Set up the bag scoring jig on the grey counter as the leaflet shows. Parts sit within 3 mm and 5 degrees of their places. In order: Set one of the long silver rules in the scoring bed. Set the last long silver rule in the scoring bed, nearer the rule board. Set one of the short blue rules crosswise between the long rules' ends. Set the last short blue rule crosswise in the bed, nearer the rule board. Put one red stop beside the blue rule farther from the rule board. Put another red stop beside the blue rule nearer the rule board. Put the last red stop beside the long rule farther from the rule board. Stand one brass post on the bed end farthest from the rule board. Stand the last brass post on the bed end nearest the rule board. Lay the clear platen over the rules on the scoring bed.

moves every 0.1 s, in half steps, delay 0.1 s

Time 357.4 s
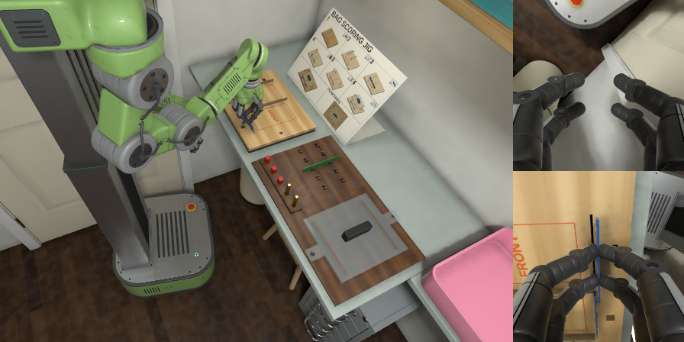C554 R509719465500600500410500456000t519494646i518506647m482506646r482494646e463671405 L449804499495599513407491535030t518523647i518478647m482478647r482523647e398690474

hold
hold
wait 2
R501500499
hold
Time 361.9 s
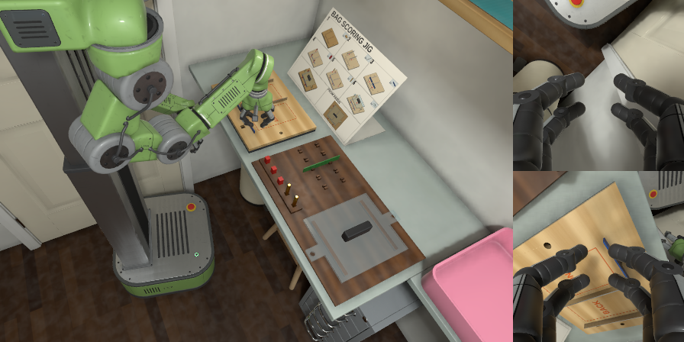C554 R518711454509598519401507509020t519482647i518518646m482519646r482482646e457670394 L449804499495599513407491535030t518523647i518478647m482478647r482523647e399690474

R512496473513534493500
R512498473514532494500
R511498472514532494500
R511498472511534494500
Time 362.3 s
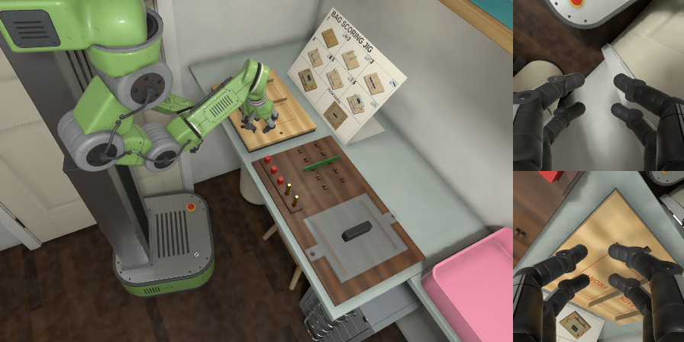C554 R521710448518595525406509534020t519482647i518518646m482519646r482482646e452672388 L449804499495599513407491535030t518523647i518478647m482478647r482523647e399690474

R511500472511534494500
R511500472514534494500
R511500472514534494500
R511500472513534493500
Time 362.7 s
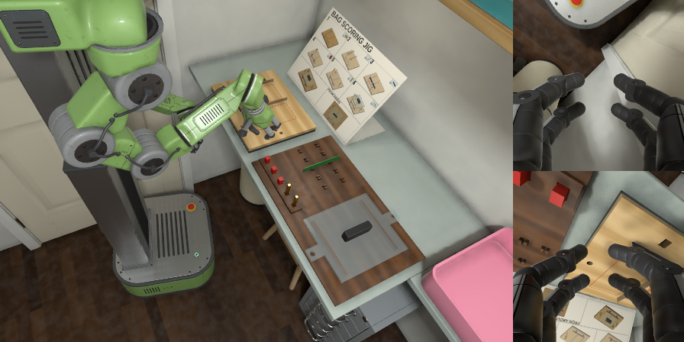C554 R524710442529592528419508557020t519482647i518518646m482519646r482482646e445673384 L449804499495599513407491535030t518523647i518478647m482478647r482523647e399690474

R511500472513534493500e473518485 Le500498500
R510500473511534494500e476522488 Le500496500
R510500470511532494500e476516488 Le501496501
R510502470513532493500e473514488 Le501496501
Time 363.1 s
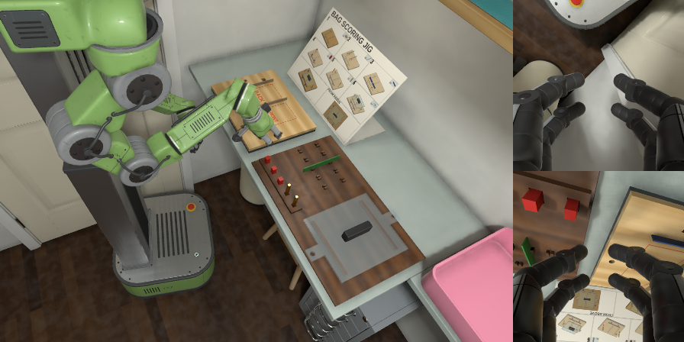C554 R526709436540587527436505577020t519482647i518518646m482519646r482482646e439676380 L449804499495599513407491535030t518523647i518478647m482478647r482523647e399689474

R511504469511530494500e476516490 Le501496501
R512508470510526496500
R511514472506518497500
R507522479504510499500
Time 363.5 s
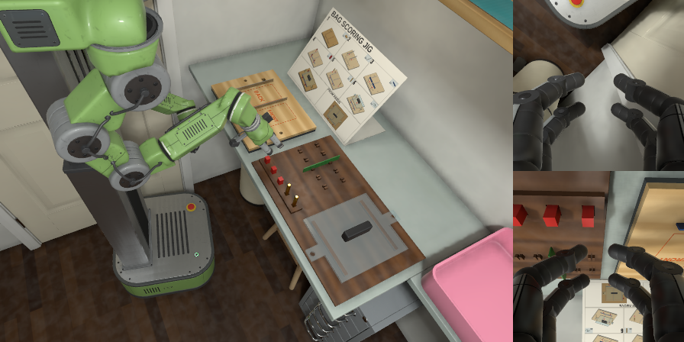C554 R529711429548584525453500588020t519482647i518518646m482519646r482482646e434679378 L449804499495599513407491535030t518523647i518478647m482478647r482523647e399689474

R504522487
R501520496
R500512500
hold
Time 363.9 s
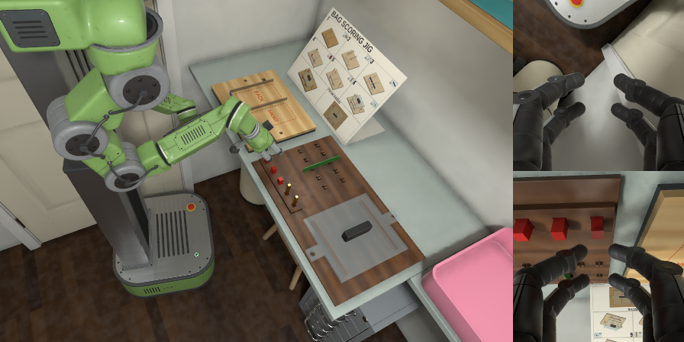C554 R530715427549583525456499590020t519482647i518518646m482519646r482482646e432680378 L449804499495599513407491535030t518523647i518478647m482478647r482523647e399689474

hold
R500506500
R500514500
R500524500
R500530500t500503500i500498500m500498500r500502500
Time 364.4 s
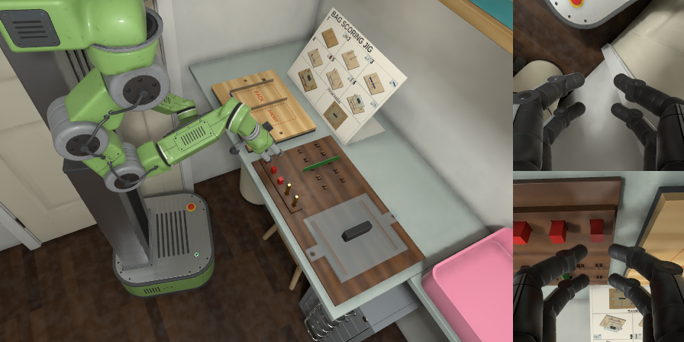C554 R530717427550583525455500590020t519482647i518518646m482519646r482482646e432680378 L449804499495599513407491535030t518523647i518478647m482478647r482523647e399689474

R500524500t500505500i500496500m500496500r500504500
R500514500t500505500i500496500r500504500
R500506500t500505500i500496500m500496500r500504500
R500502500t500505500i500496500m500496500r500504500
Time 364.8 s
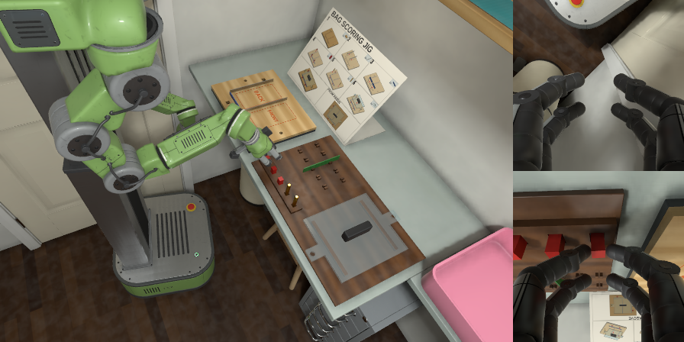C554 R530722427550583525455500590013t519486647i518515646m482516646r482485646e431681377 L449804499495599513407491535030t518523647i518478647m482478647r482523647e399689474

Rt500500499i500501500m500496500r500504500
Rt500499499i500501500m500496500r500504500
Rm500496500r500505500
Rm500496500r500505500
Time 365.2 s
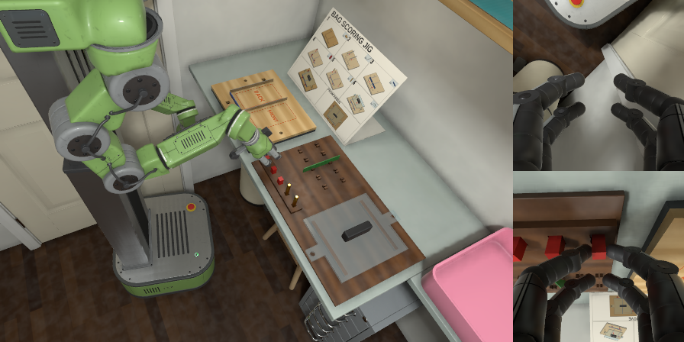C554 R530722427550583525455500590013t519487647i518515647m482511646r482489646e431681377 L449804499495599513407491535030t518523647i518478647m482478647r482523647e399689474

Rm500495500r500505500
Rm500495500r500504500
R500498500t500505498i500491497m500493497r500507497
R500488500t500514494i500478490m500481489r500520489
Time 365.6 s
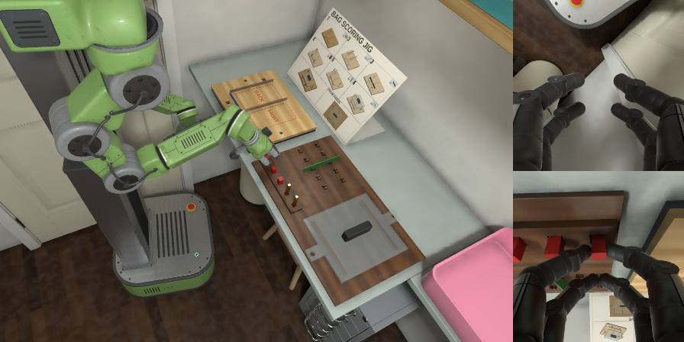C554 R530722427550583525455500590013t519486646i518516647m482507647r482493647e431681377 L449804499495599513407491535030t518523647i518478647m482478647r482523647e399689474

R499476501t500522489i500469483m500471481r500530480
R494464509t500523488i500469482m500470480r500531479
R487456521
R476456544
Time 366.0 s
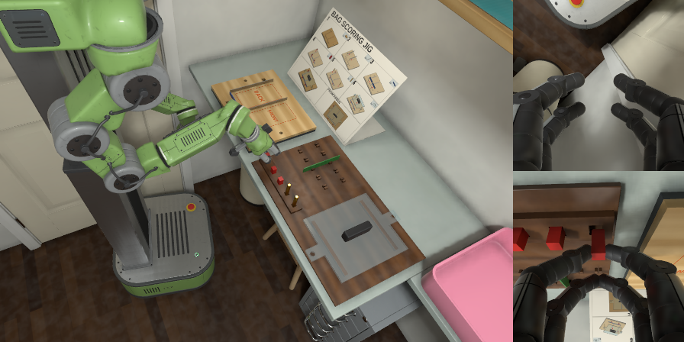C554 R529717428550583525456500590008t519489646i518512646m482505645r482495646e431680377 L449804499495599513407491535030t518523647i518478647m482478647r482523647e399689474

R465464564
R457474578
R451484590500500500500
R450492594
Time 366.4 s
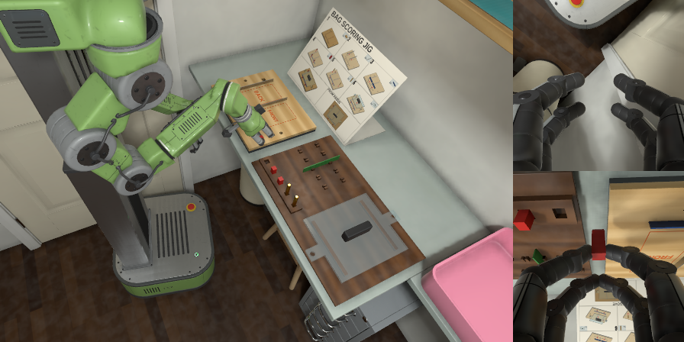C554 R522710440550583525456500590007t519489646i518512646m482505645r482495646e437679375 L449804499495599513407491535030t518523647i518478647m482478647r482523647e399689474

R449496595
R449498595
R449500595
R449502592
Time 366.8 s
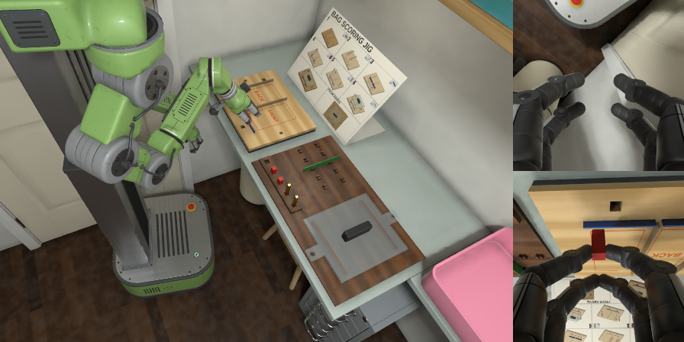C554 R511708461550583524456501590007t519489645i518512646m482505645r482495646e447679380 L449804499495599513407491535030t518523647i518478647m482478647r482523647e399689474

R449504592
R449508590
R454512581
R464520565
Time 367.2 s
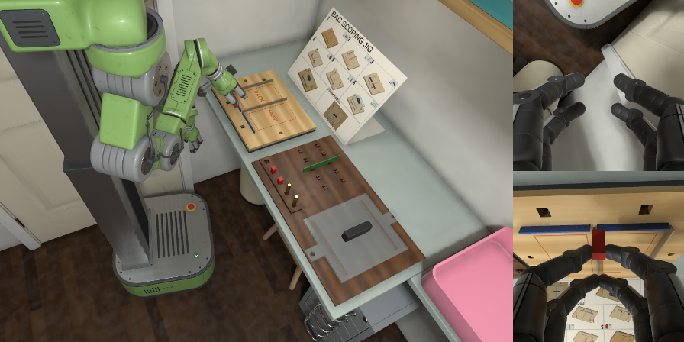C554 R500709481550583524456501590007t519489645i518512646m482505645r482495646e452678394 L449804499495599513407491535030t518523647i518478647m482478647r482523647e399689474

R475526546
R486526523
R494520506
R501510499
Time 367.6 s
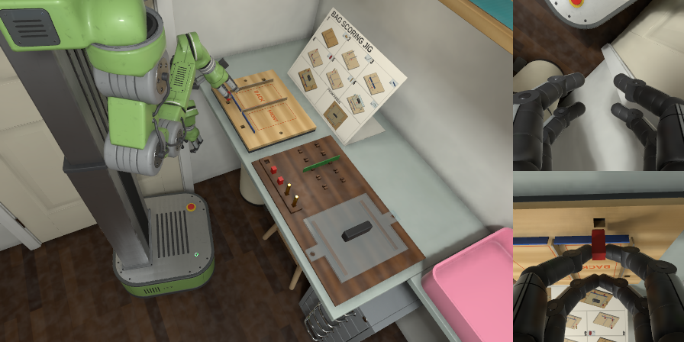C554 R494714492550583524456501590007t519489645i518512646m482505645r482495646e452678402 L449804499495599513407491535030t518523647i518478647m482478647r482523647e399689474

hold
R500500497
hold
hold
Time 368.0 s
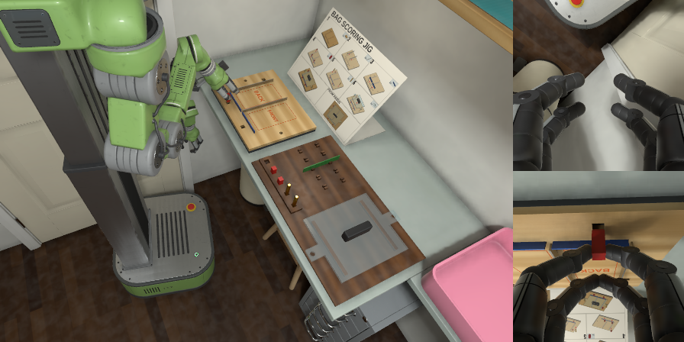C554 R494716491550583525456500590007t519489645i518512646m482505645r482495646e452679401 L449804499495599513407491535030t518523647i518478647m482478647r482523647e399689474

R500502500500498500500
R500506500
R500508497
R500508497
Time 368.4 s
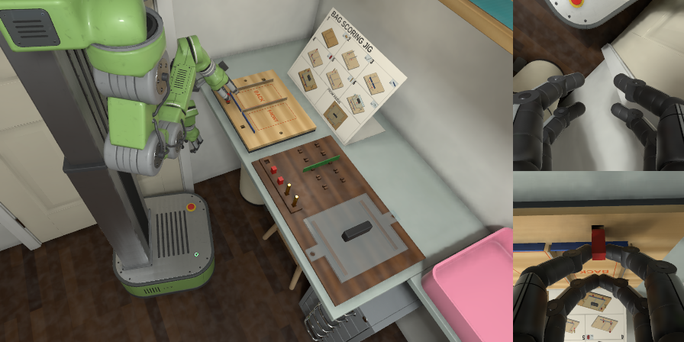C554 R494717492549583525455500589007t519489645i518512646m482505645r482495646e452679401 L449804499495599513407491535030t518523647i518478647m482478647r482523647e399689474

R500508497
R500508500
R500508500
R499508499
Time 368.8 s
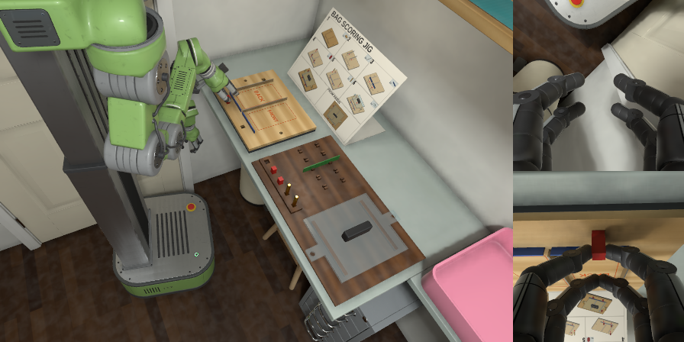C554 R494718491550583525455500589007t519489645i518512646m482505645r482495646e452679401 L449804499495599513407491535030t518523647i518478647m482478647r482523647e399689474

R500510497
R500508497
R501504499
hold
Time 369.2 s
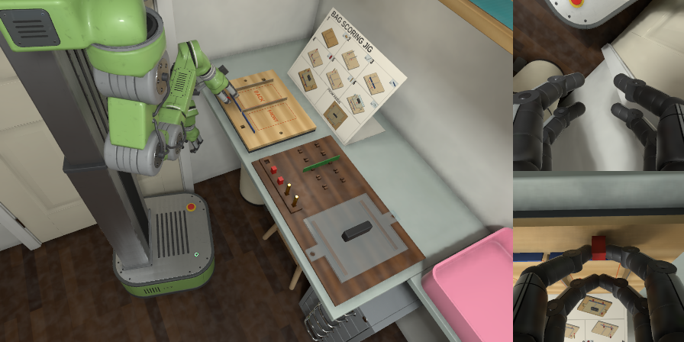C554 R494720491550583525455500589007t519489645i518512646m482505645r482495646e452680401 L449804499495599513407491535030t518523647i518478647m482478647r482523647e399689474

R499500499
hold
Rt500517492i500476488m500477487r500524486
Rt500506498i500491497m500492496r500509496
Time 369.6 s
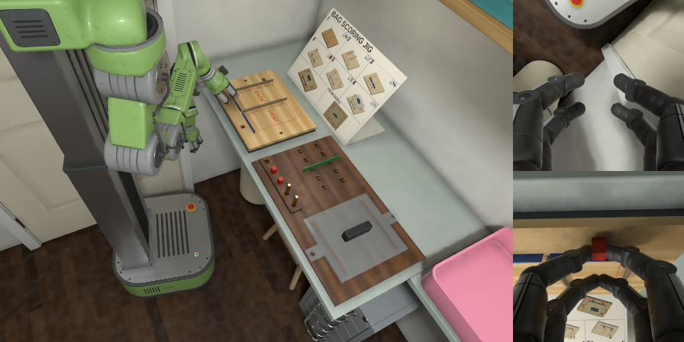C554 R494721491550583525455500589007t519489645i518512646m482505645r482495646e452680400 L449804499495599513407491535030t518523647i518478647m482478647r482523647e399689474

R500500500t500499500i500501500m500501500r500499500
Rt500499500i500501500m500501500r500499500
Rt500499500i500501500m500501500r500498500
R500500497t500498499i500502499m500501499r500498499
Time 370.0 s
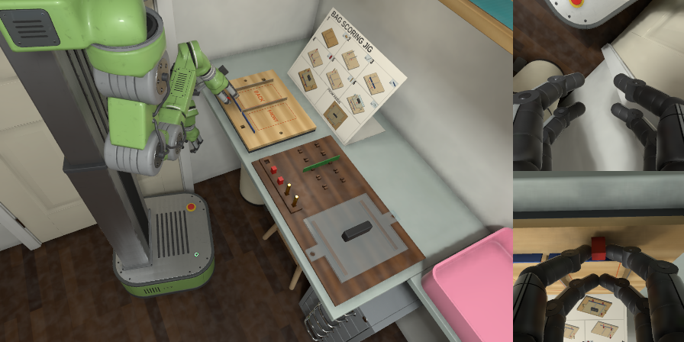C554 R494721492550583525455500589012t519487646i518515646m482507646r482493646e452680401 L449804499495599513407491535030t518523647i518478647m482478647r482523647e399689474

R500496497t500495500i500505500m500506500r500494500
R501484499t500494500i500506500m500510500r500490500
R501472499t500496501i500503501m500509501r500491501
R504460490t500500501i500500501
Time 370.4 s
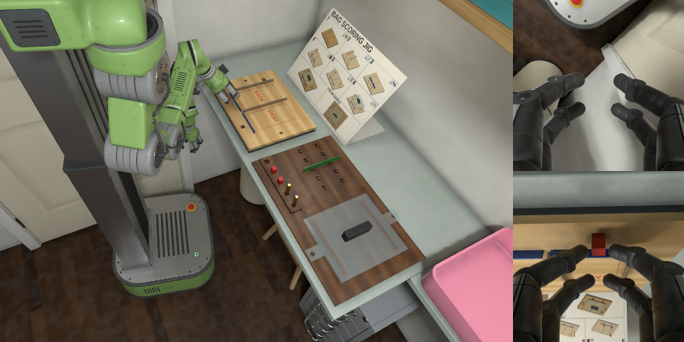C554 R494718491550583525455500589022t519481646i518519646m482514646r482486646e452680401 L449804499495599513407491535030t518523647i518478647m482478647r482523647e399689474

R511450477
R524452453t500501500
R536462432m500501500r500499500
R546474416e492506442 Le500498500
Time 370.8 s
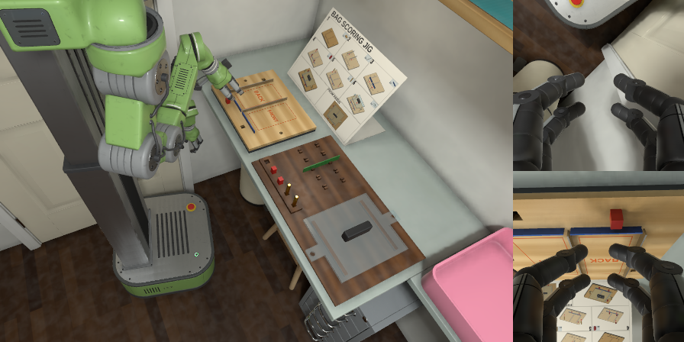C554 R498709485549583525455500589021t519482647i518519647m482518646r482482647e452678397 L449804499495599513407491535030t518523647i518478647m482478647r482523647e399689474

R551484405
R553492400
R553496400499502499500
R553498403
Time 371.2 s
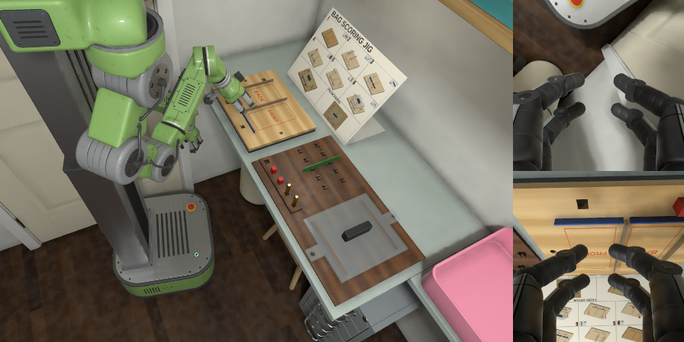C554 R509706465549583526454499589021t519482647i518519647m482518646r482482647e449678384 L449804499495599513407491535030t518523647i518478647m482478647r482523647e399689474

R553500403
R553502403
R554502402
R554504402
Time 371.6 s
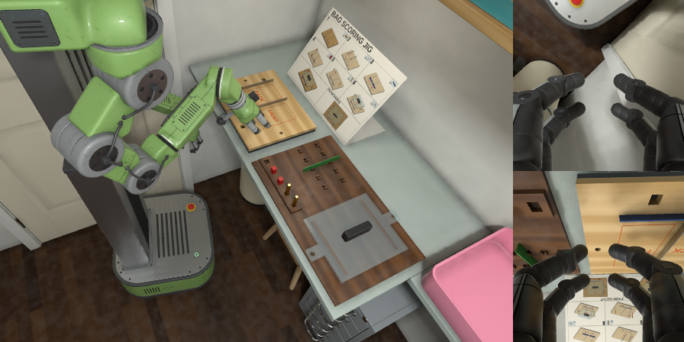C554 R520706444549583526455499589021t519482647i518519647m482518646r482482647e440678376 L449804499495599513407491535030t518523647i518478647m482478647r482523647e399689474

R551508405
R549514410
R544518420
R532528442
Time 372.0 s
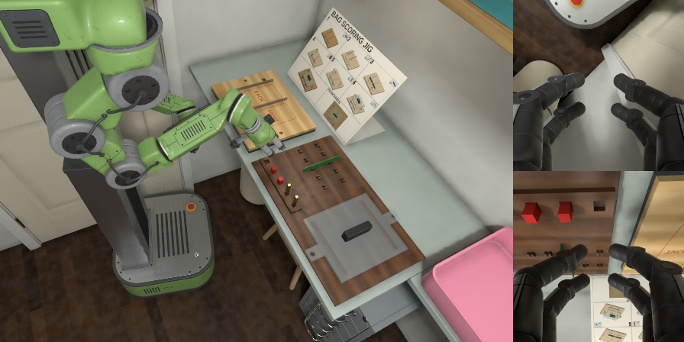C554 R531708424550583526455499589021t519482647i518519647m482518646r482482647e433678379 L449804499495599513407491535030t518523647i518478647m482478647r482523647e399689474

R519536463
R511532483
R503524494
hold
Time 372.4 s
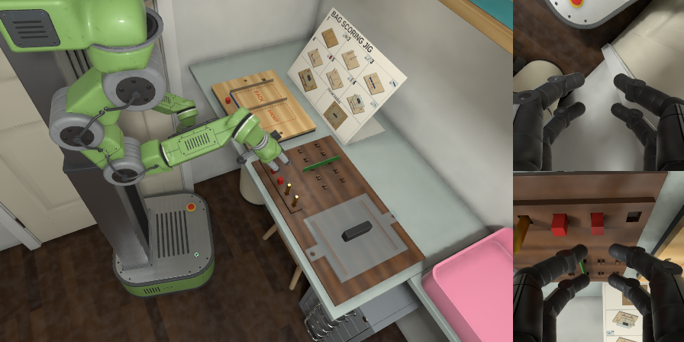C554 R535714417550583525455500589021t519482647i518519647m482518646r482482647e432680382 L449804499495599513407491535030t518523647i518478647m482478647r482523647e399689474

R499504501500502500500
hold
hold
hold
hold
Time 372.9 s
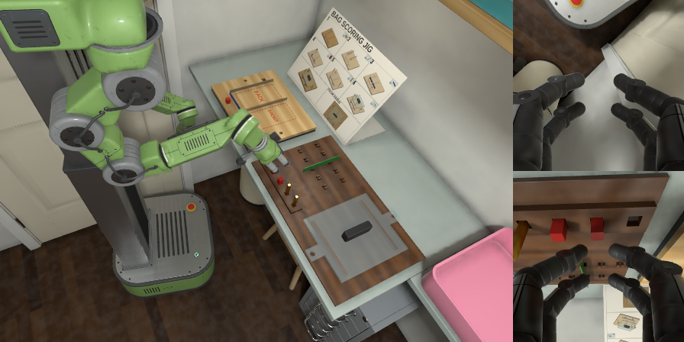C554 R535715417550583525456500590021t519482647i518519647m482518646r482482647e431680382 L449804499495599513407491535030t518523647i518478647m482478647r482523647e399689474

hold
R501498501
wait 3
R500508500
R499516499
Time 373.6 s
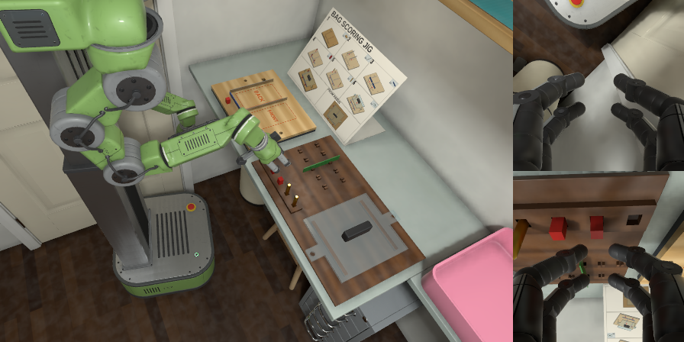C554 R535715417550583525456500590021t519482647i518519647m482518646r482482647e432680382 L449804499495599513407491535030t518523647i518478647m482478647r482523647e399689474

R500522500
R500526500t500503500i500496500m500498500r500503500
R500524500t500505500i500494500m500496500r500505500
R499516499t500505500m500496500r500505500
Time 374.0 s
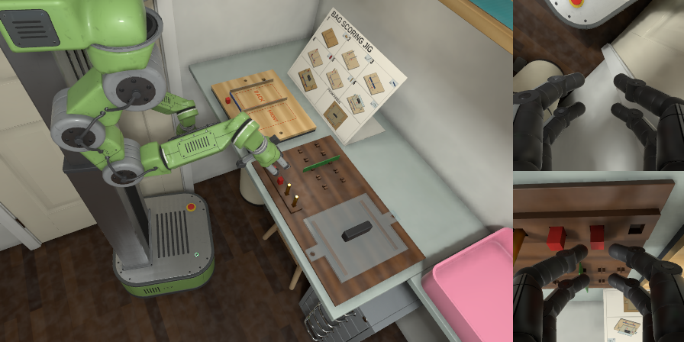C554 R535720417550583525456500590019t519482647i518518647m482518646r482482647e431681382 L449804499495599513407491535030t518523647i518478647m482478647r482523647e399689474

Rt500505500i500494499m500496500r500505500
Rt499500500i500499499m500496500r500505500
R500500500m500496500r500505500
Rt500500499m500496500r500505500
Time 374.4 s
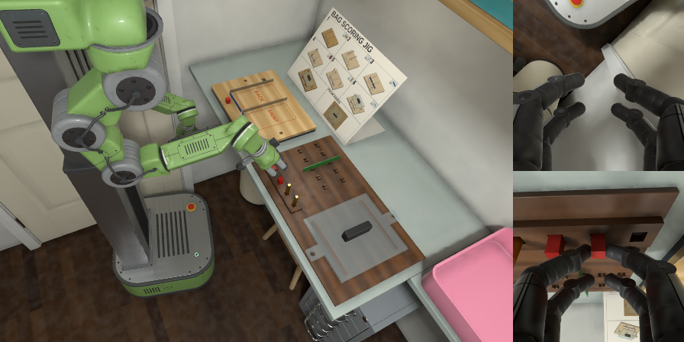C554 R535722417550583525456500590011t518486647i518514647m482513646r482488647e430681382 L449804499495599513407491535030t518523647i518478647m482478647r482523647e399689474

Rm500495500r500505500
Rm500495500r500505500
Rm500495500
Rt500504499i500494498m500495498r500506497
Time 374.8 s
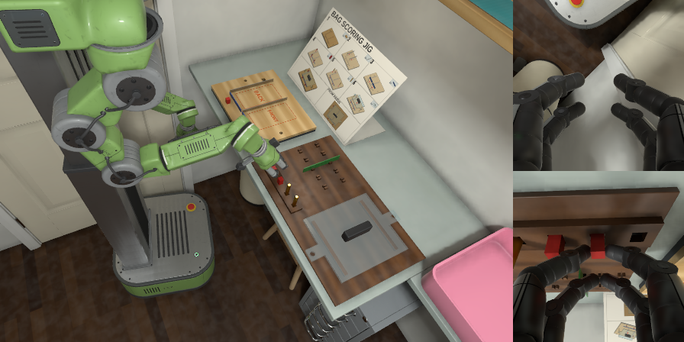C554 R535722417550583525456500590012t518486646i518514647m482508647r482494647e431681382 L449804499495599513407491535030t518523647i518478647m482478647r482523647e399689474

R500498500t500513495i500482492m500483491r500518490
R500488500t500521490i500471484m500472482r500529481
R499476501t500522488i500468482m500469480r500531479
R493464510t500522488r500531479
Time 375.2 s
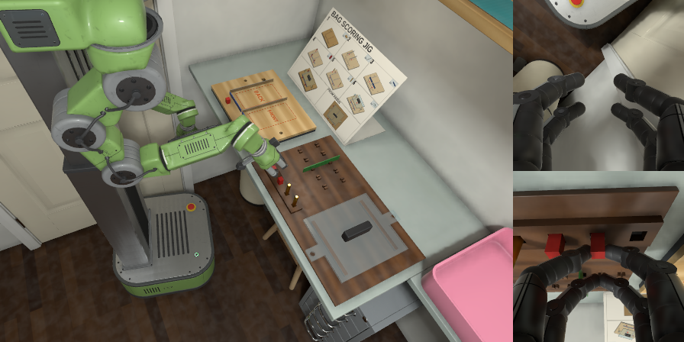C554 R535721417550583525456500590008t518488646i518512646m482506646r482496646e431681382 L449804499495599513407491535030t518523647i518478647m482478647r482523647e399689474

R485456524
R474460547
R462470567e514502474
R454480584e524510473 Le496502499
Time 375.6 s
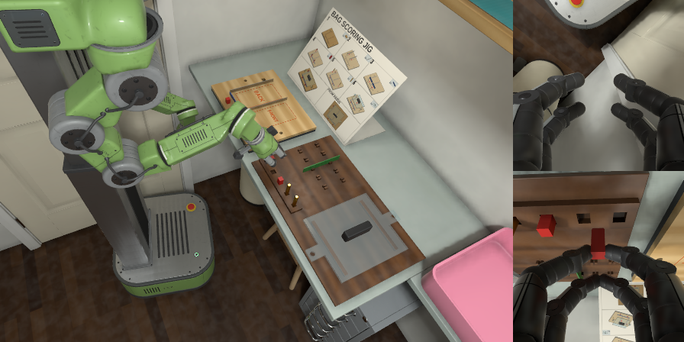C554 R532713423550583524456500590007t518489646i518512646m482506646r482496646e431679379 L449804499495599513407491535030t518523647i518478647m482478647r482523647e399689474

R449488592
R447494597
R446502595
R449506592
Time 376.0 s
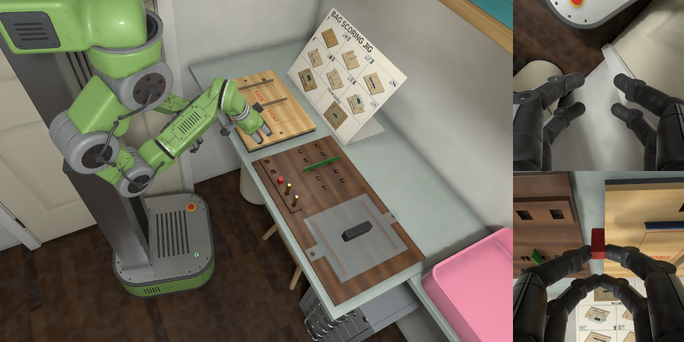C554 R521710442550583524456501590007t518489646i518512646m482506646r482496646e438680375 L449804499495599513407491535030t518523647i518478647m482478647r482523647e399689474

R453510585
R461514568
R472520548
R483522526
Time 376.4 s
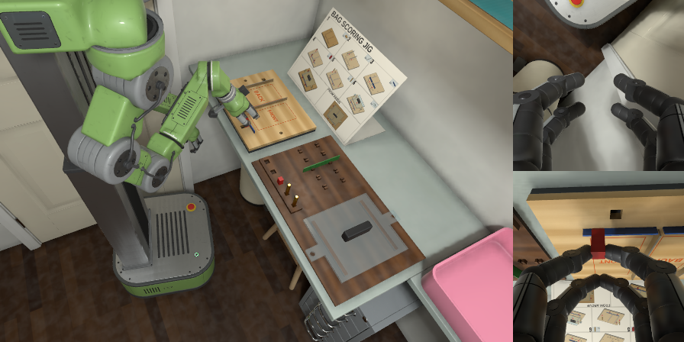C554 R511712459550583524456501590007t518489646i518512646m482506646r482496646e446681379 L449804499495599513407491535030t518523647i518478647m482478647r482523647e399689474

R494520509
hold
R501504499
hold
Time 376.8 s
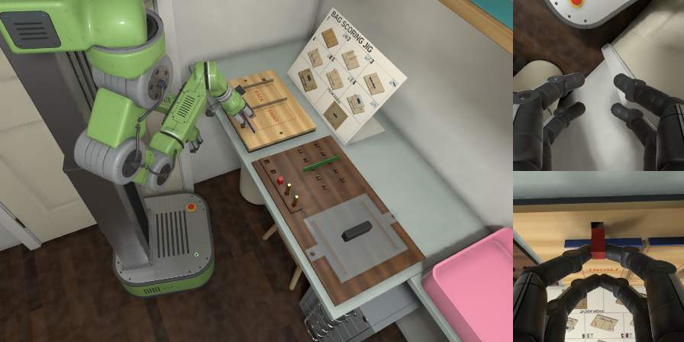C554 R509716463550583524456500590007t518489646i518512646m482506646r482496646e447682380 L449804499495599513407491535030t518523647i518478647m482478647r482523647e399689474

hold
hold
R499502499
R499506499499500499500
R500508500
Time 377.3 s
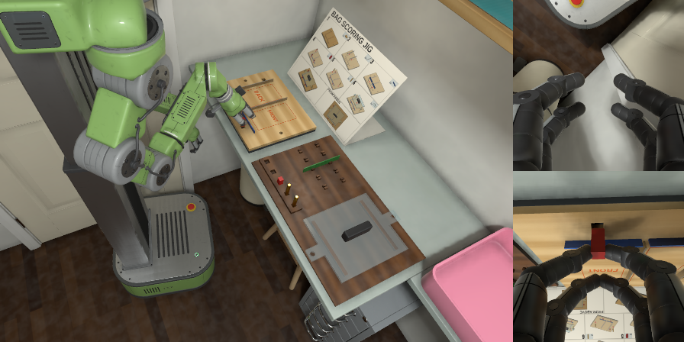C554 R509716463550583525456500590007t518489646i518512646m482506646r482496646e447682379 L449804499495599513407491535030t518523647i518478647m482478647r482523647e399689474

R501508499
R501510499
R500510500
R500508500
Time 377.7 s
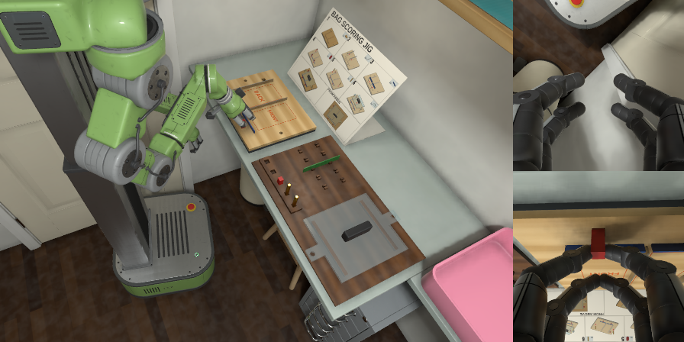C554 R509718463550583524456501590007t518489646i518512646m482506646r482496646e447682379 L449804499495599513407491535030t518523647i518478647m482478647r482523647e399689474

R499508499
R499508499
R500508500
R500506500
